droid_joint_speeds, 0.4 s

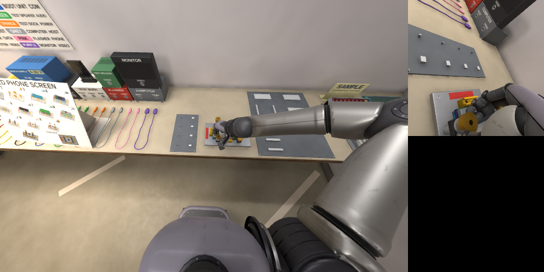R joints 123 41 38 124 52 30 -109, 454 -52 67, 0 0 -100, 83 55 0, 20, tips 12 22 104, 20 55 105, 5 54 105, -9 36 47. Torso joints 764. Base. Head 2 58. Camera 120 1 598, 53 2 -85, 4 -100 0

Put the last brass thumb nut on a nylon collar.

[-0.01, 0.00, 0.00, 0.00, -0.01, 0.00, 0.01, 0.94, 0.000, 0.000, 0.000, 0.000, 0.000, 0.000, 0.000, 0.000, 0.000, 0.000, 0.000, 0.000, 0.000, 0.000, 0.000, 0.000, 0.00, 0.00]
